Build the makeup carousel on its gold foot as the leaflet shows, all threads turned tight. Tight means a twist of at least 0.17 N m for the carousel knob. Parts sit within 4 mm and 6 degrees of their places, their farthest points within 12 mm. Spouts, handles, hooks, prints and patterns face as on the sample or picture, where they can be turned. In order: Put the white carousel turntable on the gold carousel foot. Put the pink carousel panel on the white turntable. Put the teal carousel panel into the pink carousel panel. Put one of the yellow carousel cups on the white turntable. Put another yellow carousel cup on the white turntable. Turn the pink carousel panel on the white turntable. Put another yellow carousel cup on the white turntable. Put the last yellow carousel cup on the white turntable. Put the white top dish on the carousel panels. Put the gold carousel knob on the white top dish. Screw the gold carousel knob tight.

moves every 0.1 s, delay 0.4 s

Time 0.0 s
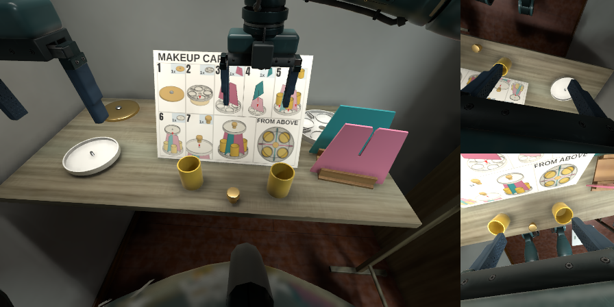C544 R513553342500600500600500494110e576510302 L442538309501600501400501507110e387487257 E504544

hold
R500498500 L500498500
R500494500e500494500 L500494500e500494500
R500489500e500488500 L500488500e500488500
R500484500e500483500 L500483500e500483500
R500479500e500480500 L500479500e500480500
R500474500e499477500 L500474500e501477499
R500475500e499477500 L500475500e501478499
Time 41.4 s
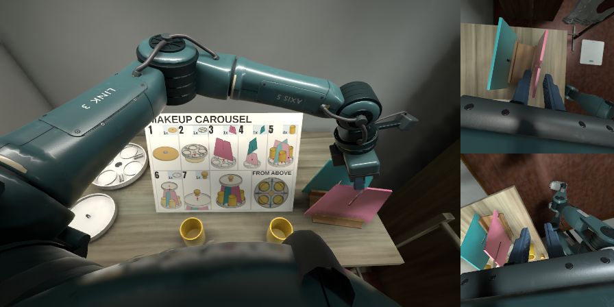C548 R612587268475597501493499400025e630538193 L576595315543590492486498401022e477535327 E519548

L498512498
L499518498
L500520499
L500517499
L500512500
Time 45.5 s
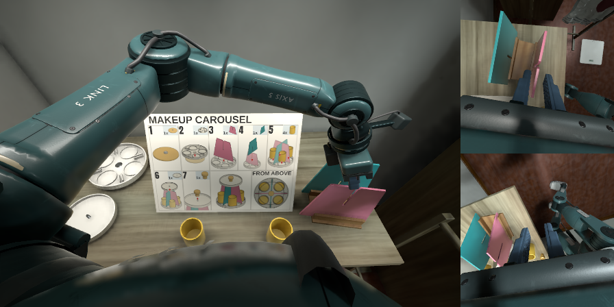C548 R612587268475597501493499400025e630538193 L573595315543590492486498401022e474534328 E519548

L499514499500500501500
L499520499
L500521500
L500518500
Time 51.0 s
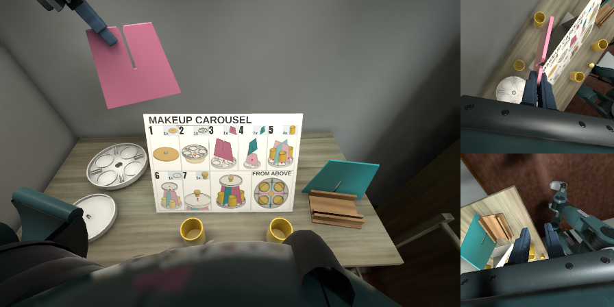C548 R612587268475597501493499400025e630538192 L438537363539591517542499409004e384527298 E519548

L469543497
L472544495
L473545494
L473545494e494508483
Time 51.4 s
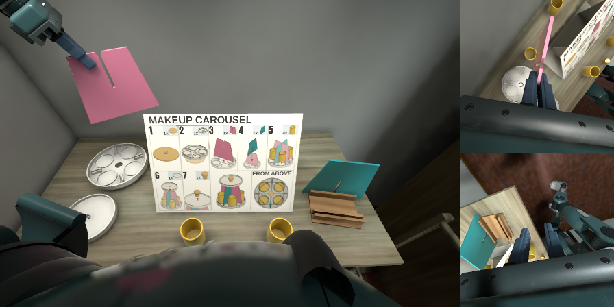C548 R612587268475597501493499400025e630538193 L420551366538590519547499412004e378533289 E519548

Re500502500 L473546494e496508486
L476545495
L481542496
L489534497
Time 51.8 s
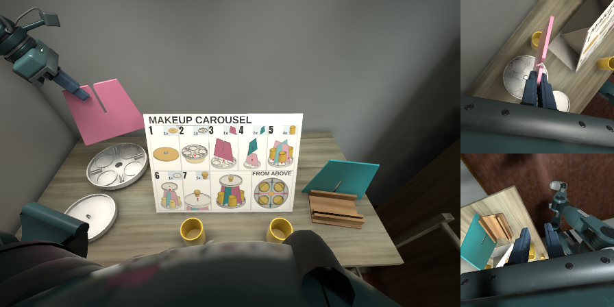C548 R612587268475597501493499400025e630538193 L407571364538590520548499412004e375537280 E519548

L495524499
L499512500
hold
hold
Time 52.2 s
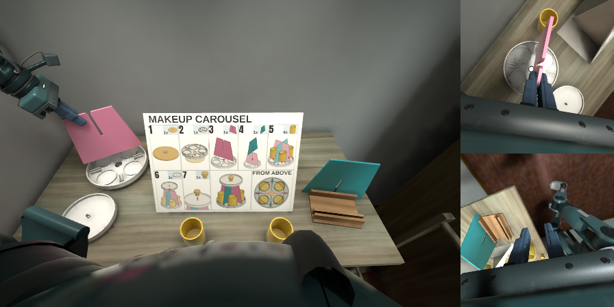C548 R612587268475597501493499400025e630538193 L397590362538590520548499412004e373538276 E519548

hold
hold
hold
L501499500
hold
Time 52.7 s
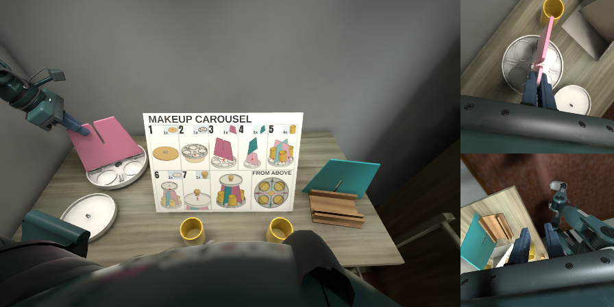C548 R612587268475597501493499400025e630538193 L396596362538590520548499412004e373538276 E519548

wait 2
L500501500
L499503500501500500500
L499505500
L499505500
L499506500
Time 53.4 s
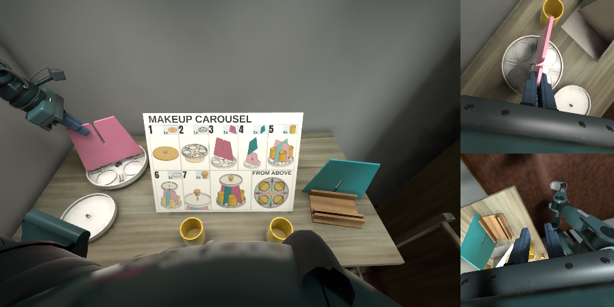C548 R612587268475597501493499400025e630538193 L396596362538590520548499412004e373538276 E519548

L500506500
L500506500
L500505500
L500506500
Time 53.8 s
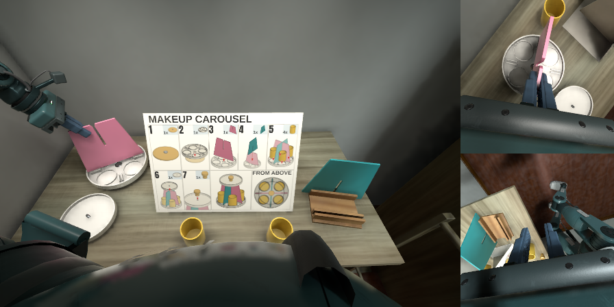C548 R612587268475597501493499400025e630538193 L396598362538590521548500412004e373538276 E519548

L500506500
hold
hold
hold
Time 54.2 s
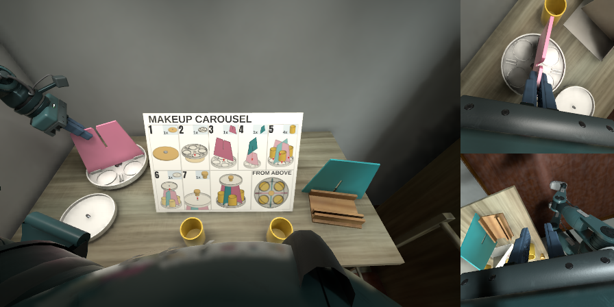C548 R612587268475597501493499400025e630538193 L396601362538590521548500412004e373538276 E519548

L500501500500500500516
hold
hold
hold
L500496501
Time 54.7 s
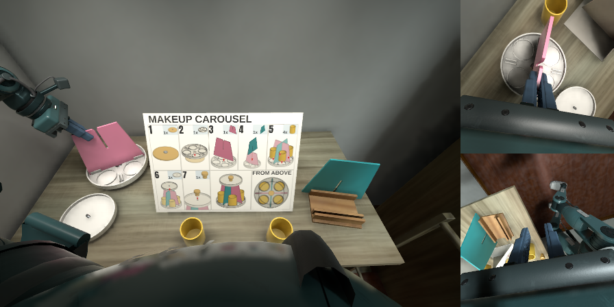C548 R612587268475597501493499400025e630538193 L396602362538590521548500412004e373538276 E519548

L500488501
L502478500
L507470499500501500500
L516466499500502500500
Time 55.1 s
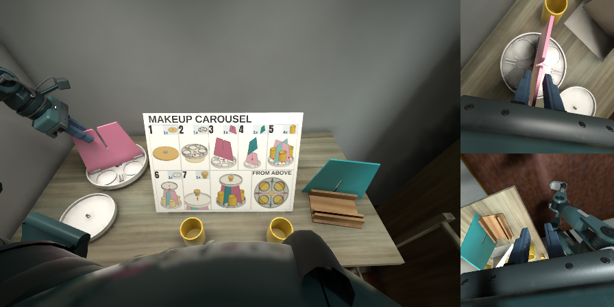C548 R612587268475597501493499400025e630538193 L396602362538590521548500412020e373538276 E519548

L528469498500504500500
L538471497500505500503
L544473497500506500500
L547476496500506500500
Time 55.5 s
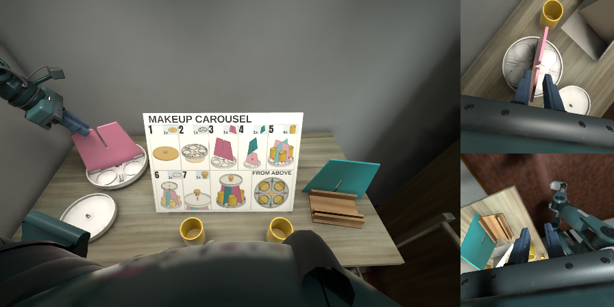C548 R612587268475597501493499400025e630538193 L397593362538590520548500412020e373538275 E519548

L549478494500506499500
L550480493500507499500
L550483492500507500500
L550486492500507500500
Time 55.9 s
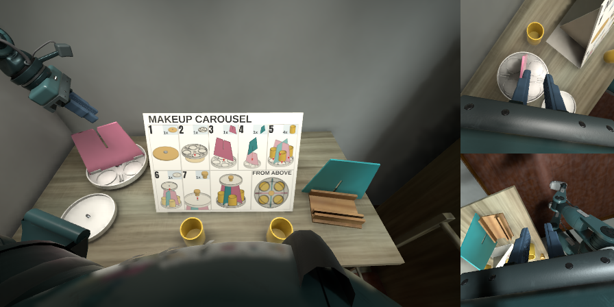C548 R612587268475597501493499400025e630538193 L412580361539590518542501409023e374537277 E519548

L552489491500507499500e511492523
Re500497500 L553492490500507499500e512489524
L552496490500507500500e514490524
L552499489500507500500e516492526
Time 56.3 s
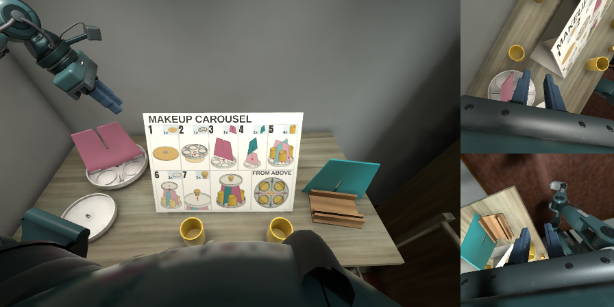C548 R612587268475597501493499400025e630538193 L433572357540590514533501405023e376536284 E519548

L551501488499507500500e519490527
L551504487500507499500e521491527
L551507487500507499500
L551510487500507500500
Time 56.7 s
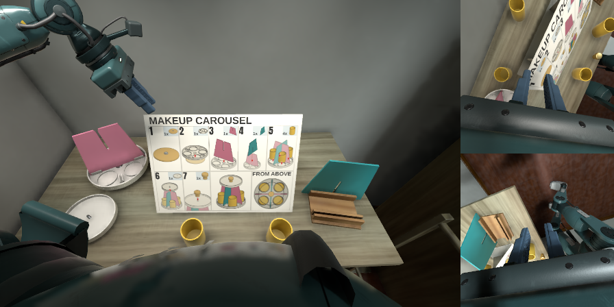C548 R612588269475597501493499400025e630538193 L456569353541590510522501403023e381533295 E519548

L551512486500507500500
L550513486500506499500
L549513487500506499500e536496526
L549513489500506500500e539495525
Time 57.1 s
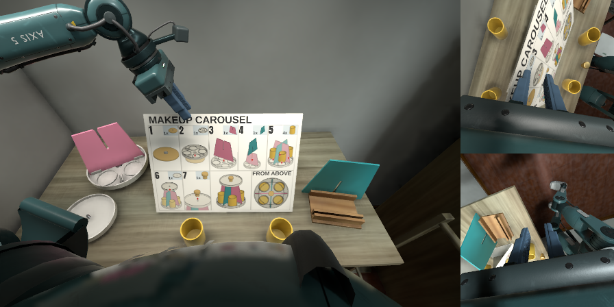C548 R612587268475597501493499400025e630538193 L479570347543590505512500401023e391529307 E519548

L550512490500506500500
L551513491500505499500
L551513492501504499500
L551512493501504500500
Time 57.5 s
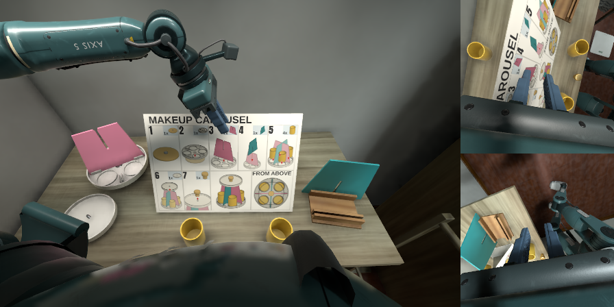C548 R612587268475597501493499400025e630538193 L501576341543590501502500400023e405528319 E519548

L551512494500504500500e551503512
L551512495500503499500e551504508
L551513497500503499500e549505504
L551513498e553509501
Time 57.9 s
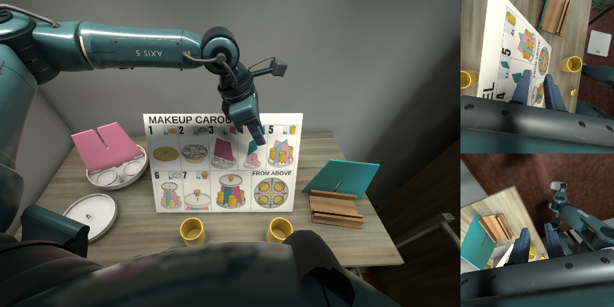C548 R612587268475597501493499400025e630538193 L523582337543590497494500400023e425528328 E519548

L551512499501502500500e551510497
L551511500e552511493
L549510501e548510489
Re500500500 L544509502500501499500
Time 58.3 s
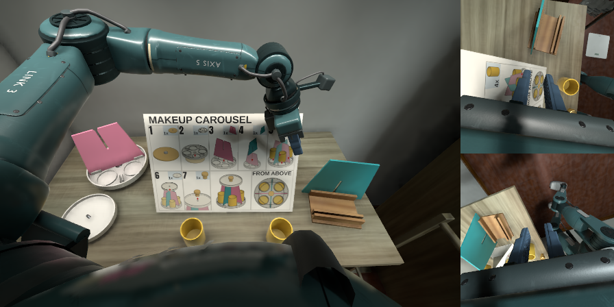C548 R612587268475597501493499400025e630538193 L546587334543590494489499401023e447530332 E519548

L532507503
L520504502
L509503502
L502500502
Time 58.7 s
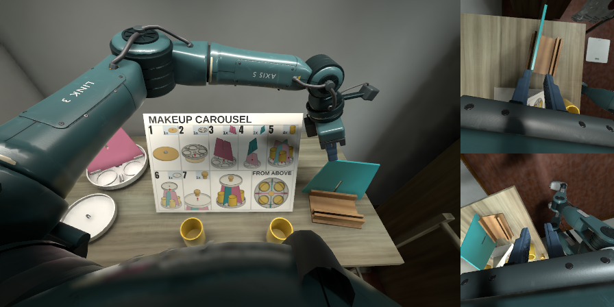C548 R612586268475597501493499400025e630538193 L568592333543590493487499401023e470534329 E519548

hold
hold
hold
L501506500
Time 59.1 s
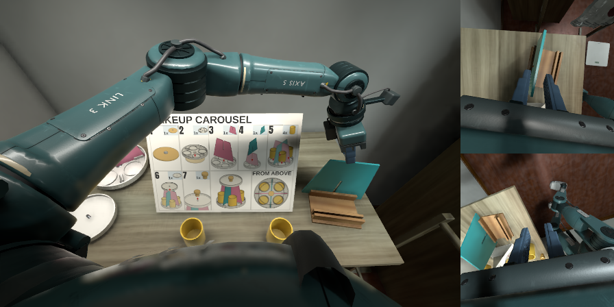C548 R612587268475597501493499400025e630538193 L578595334543590492486498401023e481537325 E519548

L501514500
L500520499
L500521500
L500518500
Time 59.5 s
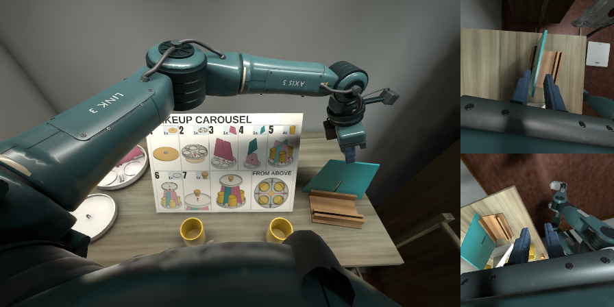C548 R612587268475597501493499400025e630538193 L578595334543590493486499401023e480537325 E519548

L500513500
L500507500
hold
hold
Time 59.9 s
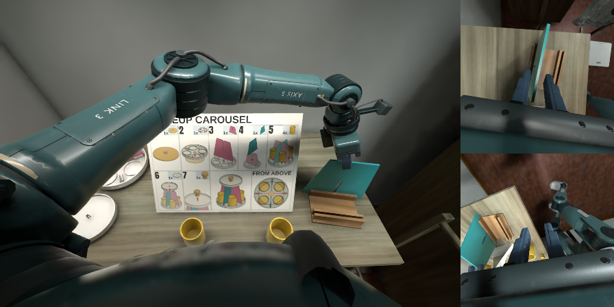C548 R612587268475597501493499400025e630538193 L578602334543590493486498401023e481541325 E519548

L500499500500500499477
L500500500
hold
hold
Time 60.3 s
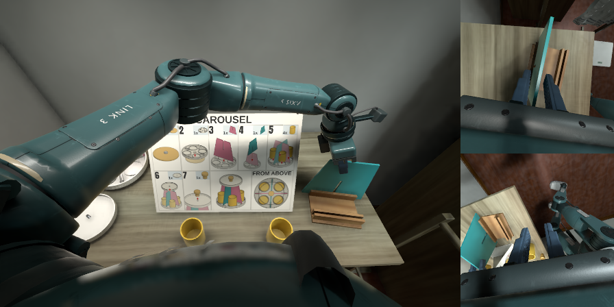C548 R612587268475597501493499400025e630538193 L579606334543590493486499401023e482543325 E519548

hold
hold
hold
hold
